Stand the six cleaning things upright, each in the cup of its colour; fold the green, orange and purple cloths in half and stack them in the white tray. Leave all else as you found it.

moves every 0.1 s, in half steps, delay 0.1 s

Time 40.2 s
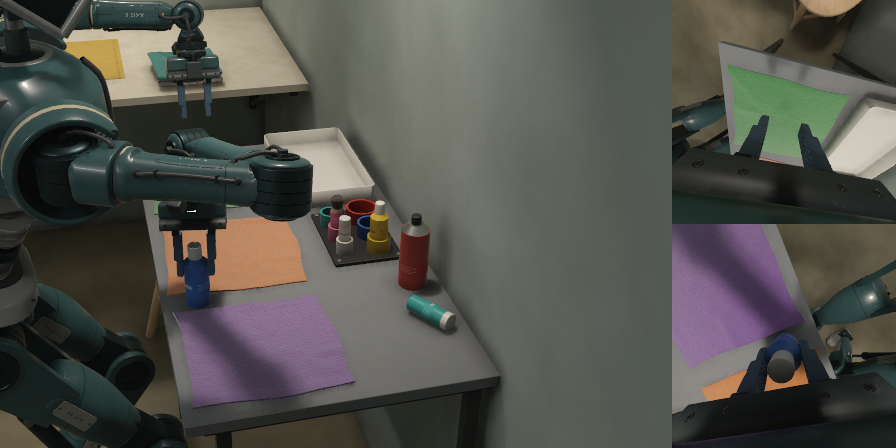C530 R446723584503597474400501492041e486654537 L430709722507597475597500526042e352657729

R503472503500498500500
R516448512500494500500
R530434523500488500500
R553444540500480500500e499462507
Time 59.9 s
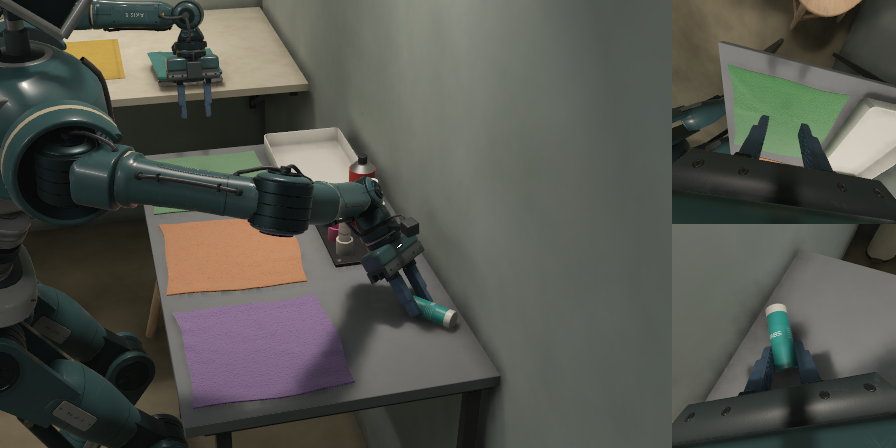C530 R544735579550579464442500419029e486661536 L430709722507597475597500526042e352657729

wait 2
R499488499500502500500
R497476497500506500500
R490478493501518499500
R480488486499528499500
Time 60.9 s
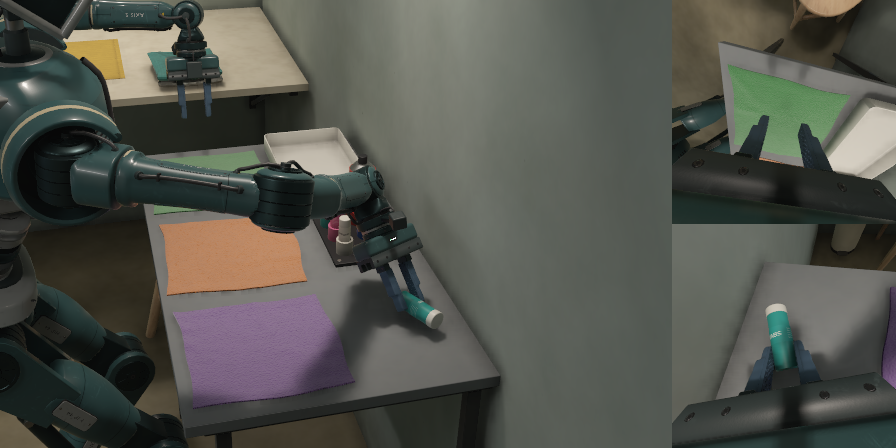C530 R538731575538579451421500439029e486660538 L430709722507597475597500526042e352657729

R471502484500538500500
R471500484500538500500
R471500484500538500500
R471500487500538500500
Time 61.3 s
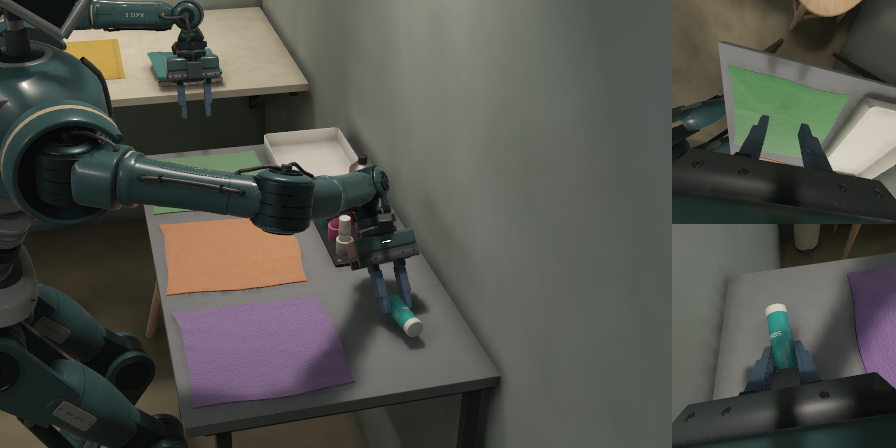C530 R532731572523579443407500463029e486662540 L430709722507597475597500526042e352657729

R477506489500530500500
R483512492500522500500
R490518496500512500500
R496520499500504500523
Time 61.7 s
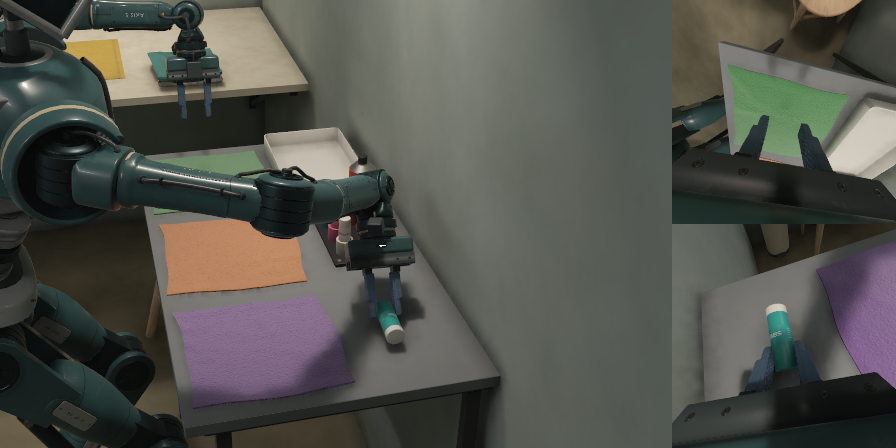C530 R528733569511579439402500482029e486664540 L430709722507597475597500526042e352657729

R500514500
R501506499
hold
hold
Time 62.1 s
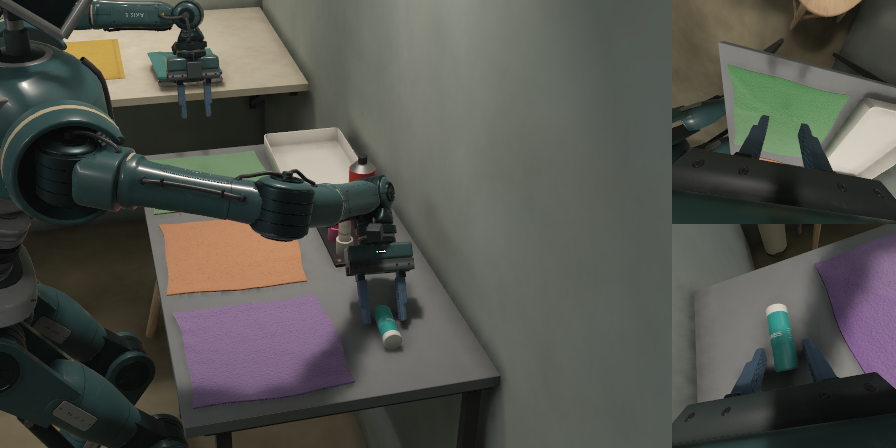C530 R527735569511579439401500483052e486665541 L430709722507597475597500526042e352657729

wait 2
R500498500506502500500
R501498499513502501500
R501498496521500504500
R500498494531498505500
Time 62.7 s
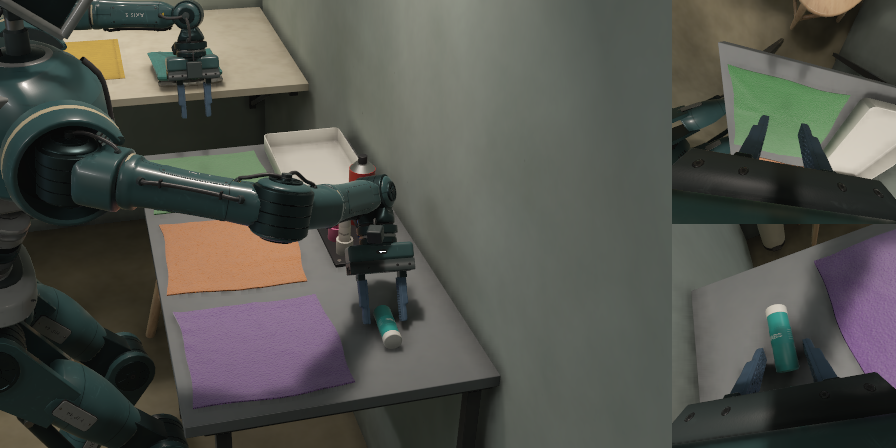C530 R527735569510581443401501484052e486665539 L430709722507597475597500526042e352657729

R500496494537500505500
R500496494540500507500
R500498494540500507500
R501500493540500507500
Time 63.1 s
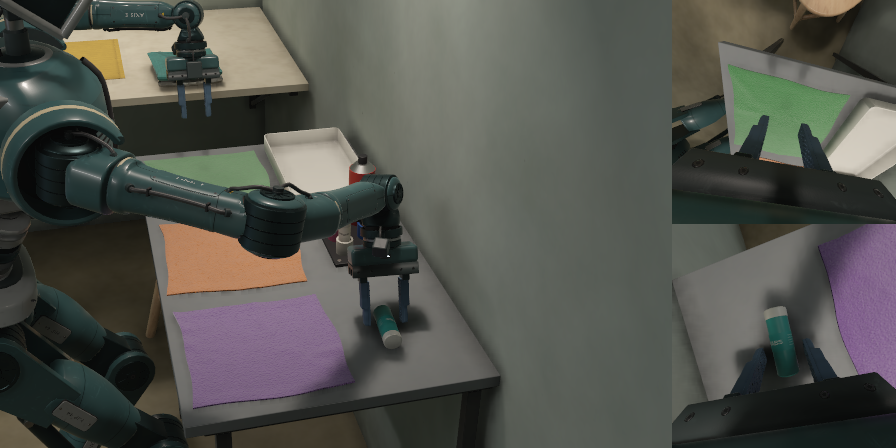C530 R528734568506594468401501483052e484663526 L430709722507597475597500526042e352657729

R500500494540500507500
R501500496540500507500
R500500494538500506500
R501498493540500505500
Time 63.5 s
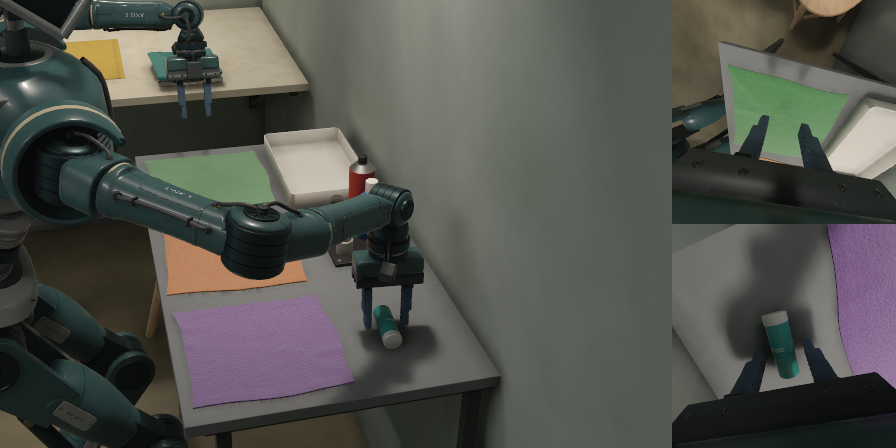C530 R528734567501600496401500483052e479664514 L430709722507597475597500526042e352657729

R500498494541500506500
R500498494540500507500
R501500496540498507500
R501500496540498507500
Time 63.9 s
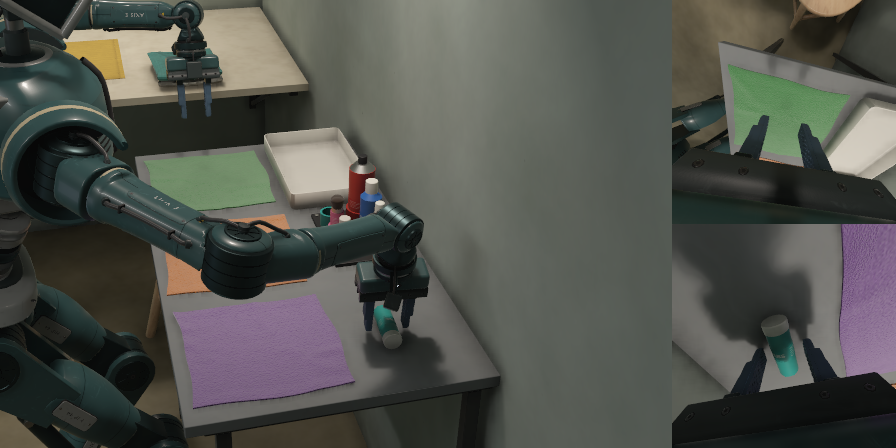C530 R528734566496597524401500483052e473665505 L430709722507597475597500526042e352657729

R500500494538500506500
R500500494541500506500
R500500494541500506500
R501500493540500507500
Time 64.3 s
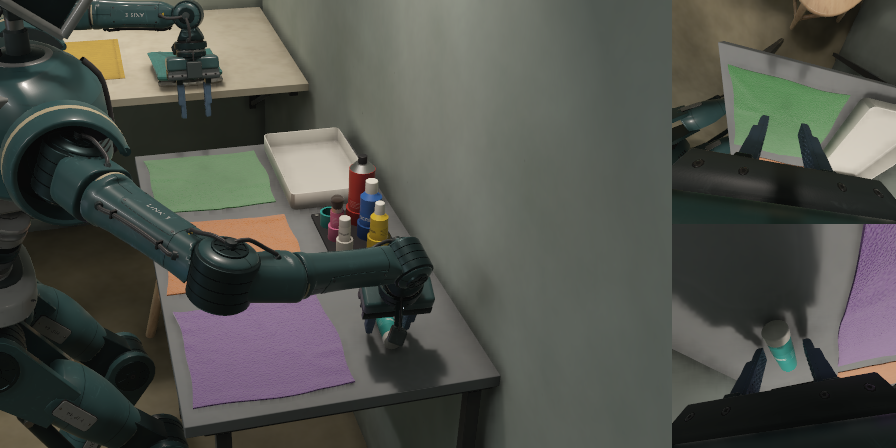C530 R528734565492585551401501483052e469668500 L430709722507597475597500526042e352657729

R501500496540500507500
R501500496538500506500
R500500497538500506500
R500500494536500506500
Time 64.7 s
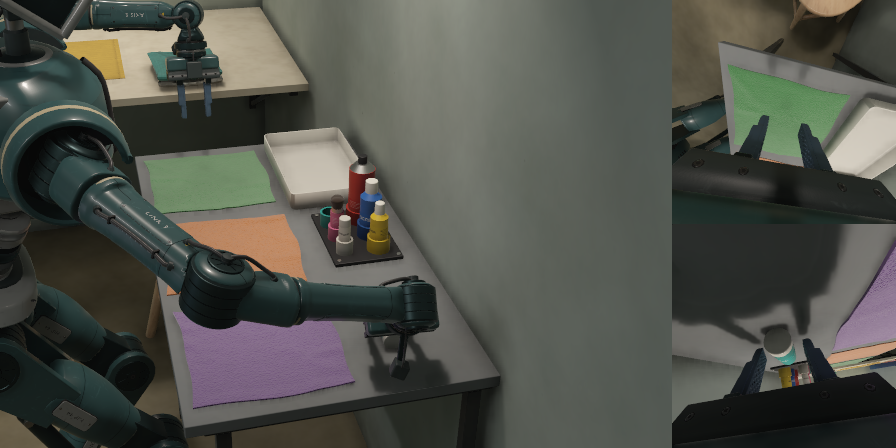C530 R528734563488567573401501483052e467672499 L430709722507597475597500526042e352657729

R500502497527500504500
R501502499517500502500
R500500500
hold
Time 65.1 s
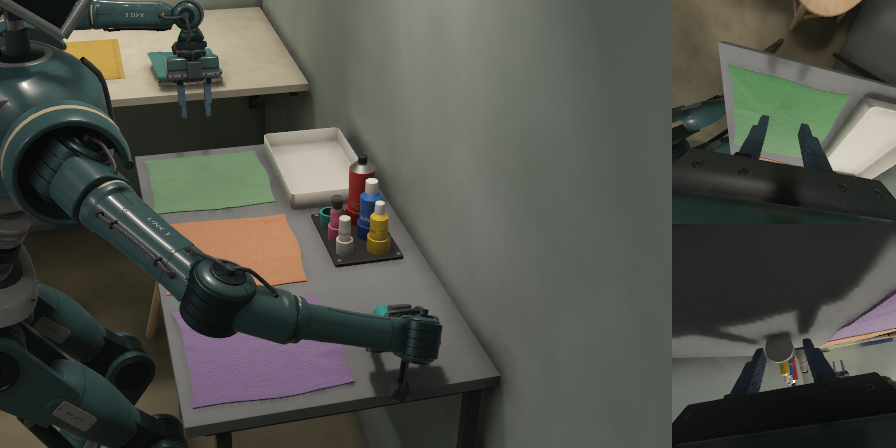C530 R529734562487553584401501484052e467677501 L430709722507597475597500526042e352657729

R500500500500500500500
hold
hold
R501504499500498500494
R501506499500498503467
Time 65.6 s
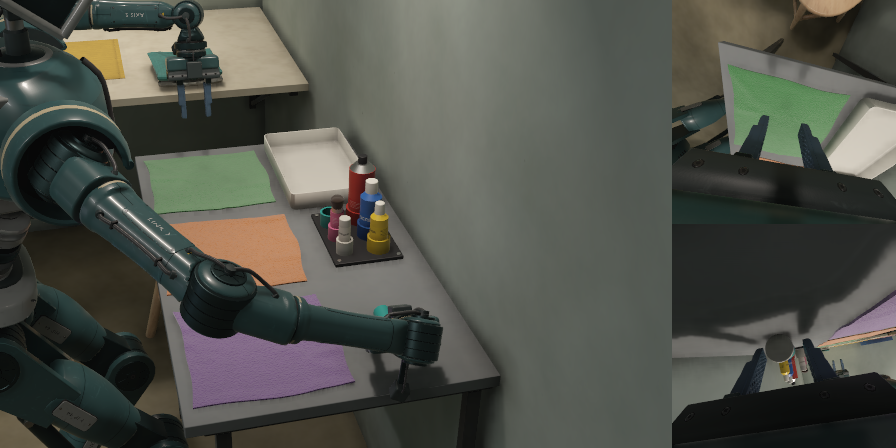C530 R529734562486553584401501484052e467677501 L430709722507597475597500526042e352657729

R501506499
hold
hold
hold
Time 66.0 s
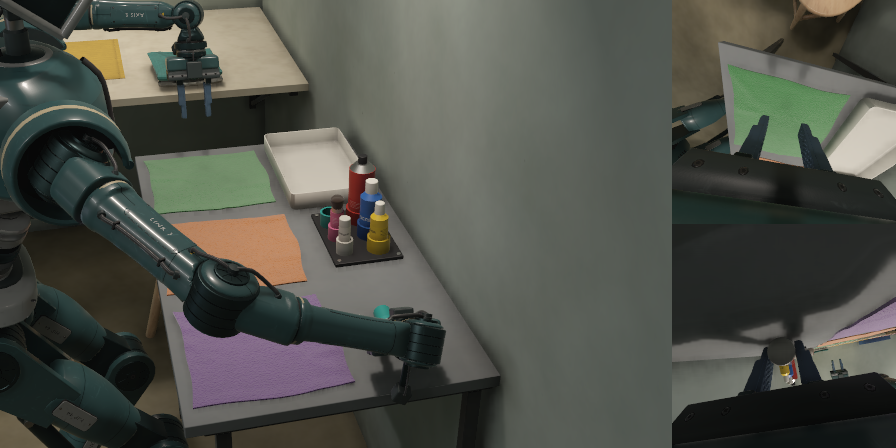C530 R529735562485553584402499483030e468678503 L430709722507597475597500526042e352657729

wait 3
R500488500494500497500
R500474500489498497500e495470485
R496456504480498498500e498456479
R490448510472494495500
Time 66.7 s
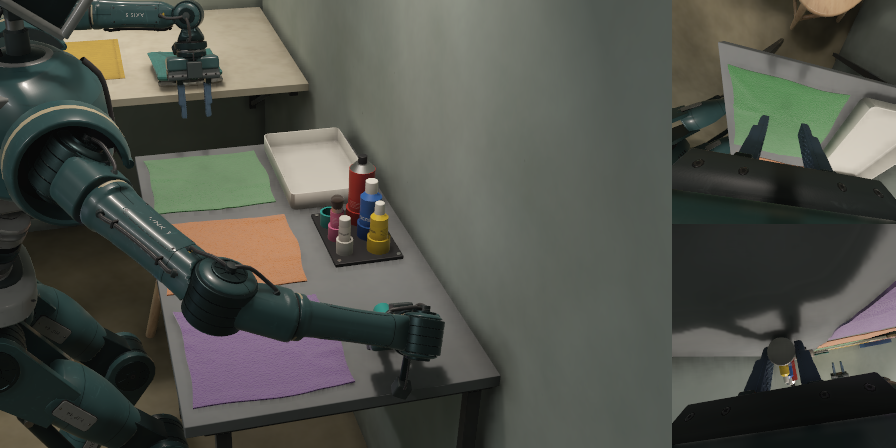C530 R529732562485556581402500482029e468675501 L430709722507597475597500526042e352657729

R479456522469488492500
R471474533469484492500
R469486542469482492500
R467488543469480492500
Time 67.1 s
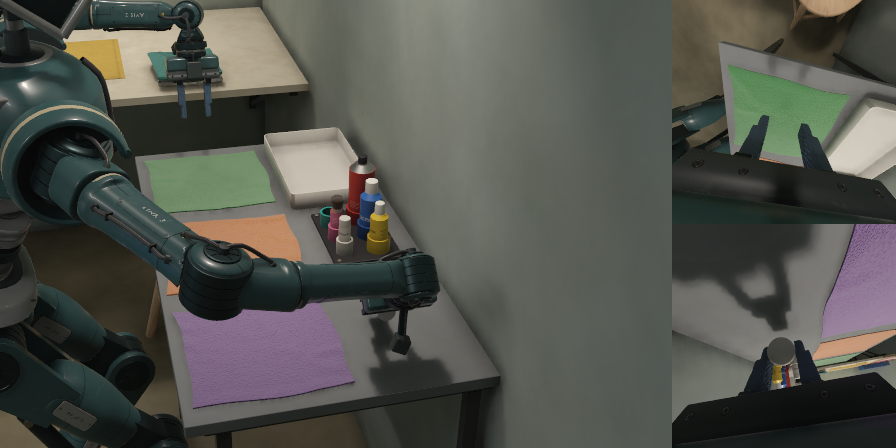C530 R525724567483573566403500475029e467667498 L430709722507597475597500526042e352657729

R467490546469480489500
R467490546469480489500
R469490545470480488500
R469488545471480487500
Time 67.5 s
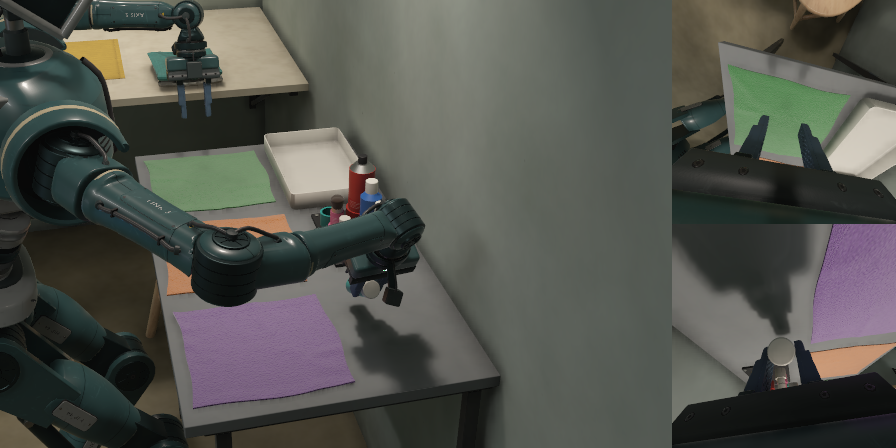C530 R518722576481587545408500461029e471665502 L430709722507597475597500526042e352657729

R469488545471480484500
R469488545471480484500
R471488545471480484500e528482546
R471488545473480482500e530478553
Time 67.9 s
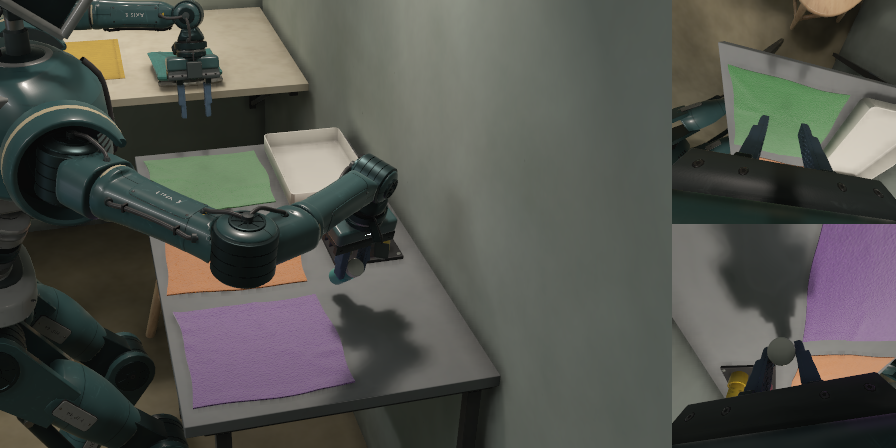C530 R511719585486596523414500448029e476662509 L430709722507597475597500526042e352657729

R473486546474480481500
R471486545474478481500
R473486546475478479500
R473486549477480478500
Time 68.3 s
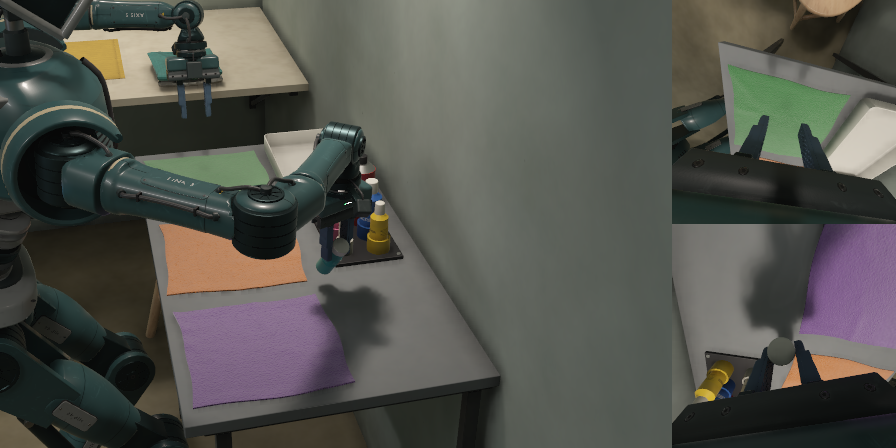C530 R505716595498600503423500436029e482658521 L430709722507597475597500526042e352657729

R473484554478480479500
R473484563478478479500
R475486576480476478500
R474488586482476478500
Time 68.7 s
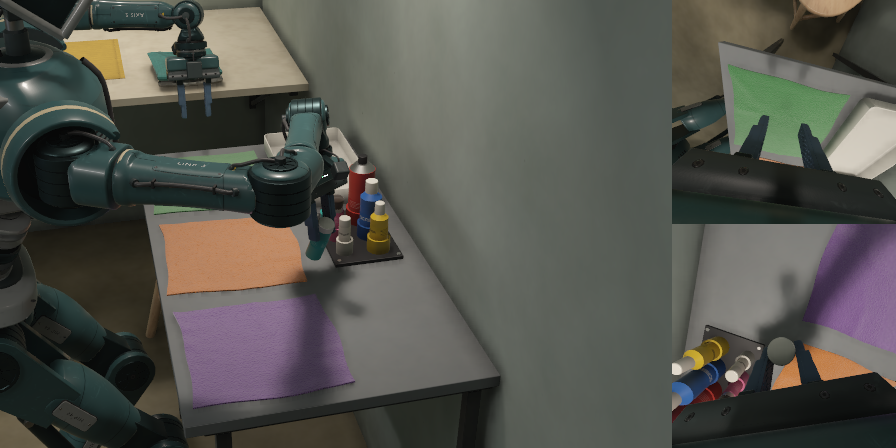C530 R499713606514598487434500425029e486655537 L430709722507597475597500526042e352657729

R475488593485474478500
R478488598487474479500
R478490601488476480500
R479490604491476480500
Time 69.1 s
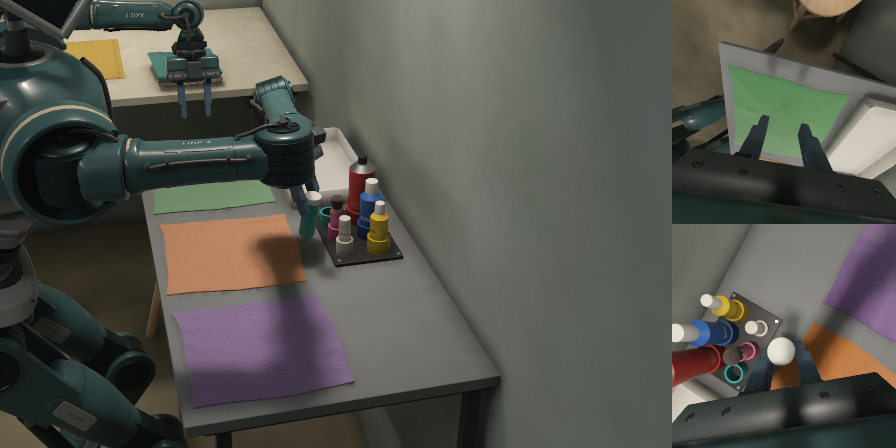C530 R494711625533592480449500414029e486652561 L430709722507597475597500526042e352657729

R494492602492476482500
R514494596494478483500
R544500572497486489500
R565506545
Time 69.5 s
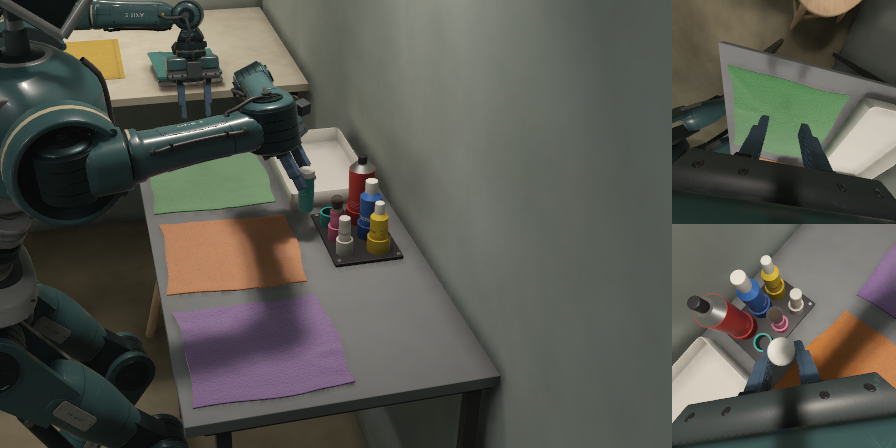C530 R492709643546587481462500408029e479651582 L430709722507597475597500526042e352657729

R558516520
R530524506
R510518501500498500500
hold
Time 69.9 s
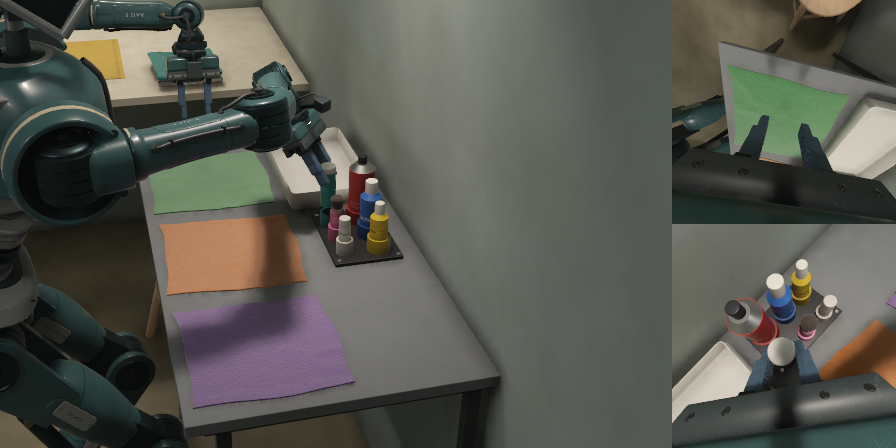C530 R502712652550585482466500406029e477653587 L430709722507597475597500526042e352657729

R501502499
hold
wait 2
R500502500
R503506500
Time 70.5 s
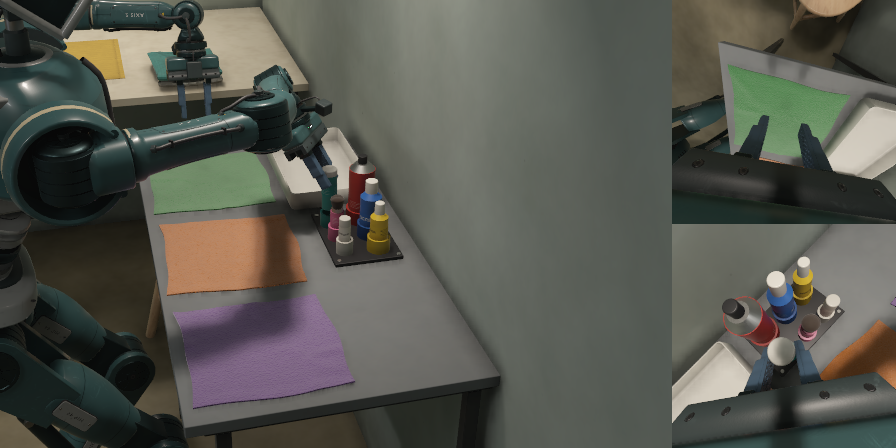C530 R503713652550585482466500406029e477653587 L430709722507597475597500526042e352657729

R503510500
R501512499
R501512499
R500512500
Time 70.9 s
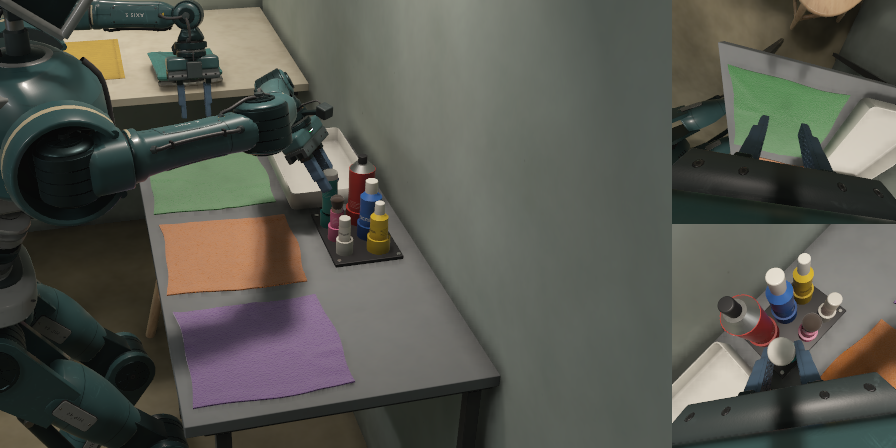C530 R503715652550585482466500406029e477654587 L430709722507597475597500526042e352657729

R500512500
R500512500
R500512500
R500512500
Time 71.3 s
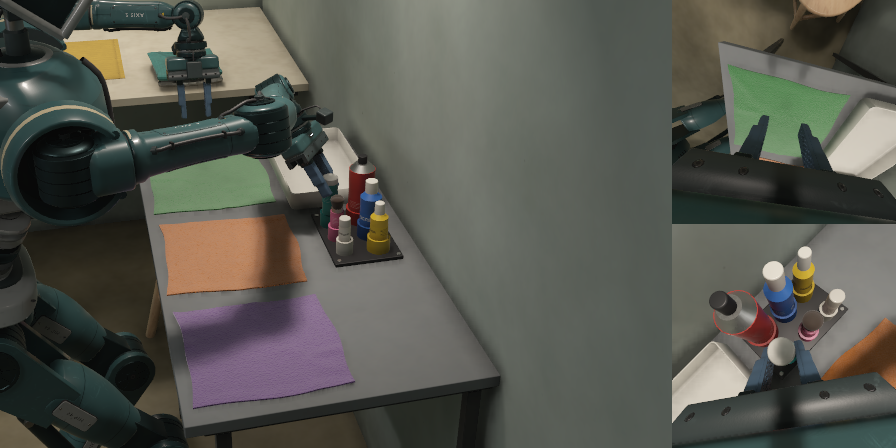C530 R503718652550585482466500406029e476655588 L430709722507597475597500526042e352657729

R500512500
R500512500
R500512500
R500510500
